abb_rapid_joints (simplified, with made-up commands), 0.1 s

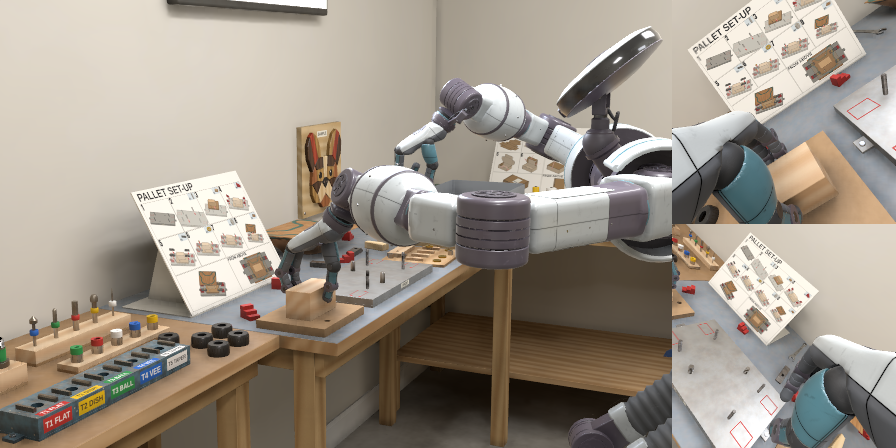R joints -28 97 89 135 81 -83 53, 569 -332 224, -1 0 -100, 100 -1 -1, 14, tips 22 34 153, 23 82 155, 8 55 93. L joints 127 49 -91 111 64 -63 47, 779 118 64, 1 0 -100, -93 36 -1, 53, tips 21 -22 153, 34 -95 154, 9 -95 154. Torso joints 291. Base. Camera 542 1976 555, 10 -98 -18, -100 -10 -1
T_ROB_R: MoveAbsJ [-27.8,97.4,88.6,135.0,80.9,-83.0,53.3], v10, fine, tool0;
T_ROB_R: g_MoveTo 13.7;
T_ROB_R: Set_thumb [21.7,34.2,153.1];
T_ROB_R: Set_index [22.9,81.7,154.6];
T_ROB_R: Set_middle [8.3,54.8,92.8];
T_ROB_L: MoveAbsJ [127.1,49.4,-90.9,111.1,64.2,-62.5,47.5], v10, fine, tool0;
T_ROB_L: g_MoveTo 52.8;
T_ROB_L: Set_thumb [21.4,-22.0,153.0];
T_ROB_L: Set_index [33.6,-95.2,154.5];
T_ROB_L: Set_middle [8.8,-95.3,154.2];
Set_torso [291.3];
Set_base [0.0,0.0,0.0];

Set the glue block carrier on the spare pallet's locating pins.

T_ROB_R: g_MoveTo 14.0;
T_ROB_R: Set_thumb [21.9,34.2,153.1];
T_ROB_R: Set_index [22.8,81.6,154.5];
T_ROB_R: Set_middle [8.3,55.1,92.3];
T_ROB_L: MoveAbsJ [127.5,49.4,-90.5,111.1,64.8,-63.0,47.3], v20, fine, tool0;
T_ROB_L: g_MoveTo 36.9;
T_ROB_L: Set_thumb [24.4,-58.0,143.6];
T_ROB_L: Set_index [31.6,-75.3,150.5];
T_ROB_L: Set_middle [8.4,-75.3,148.3];
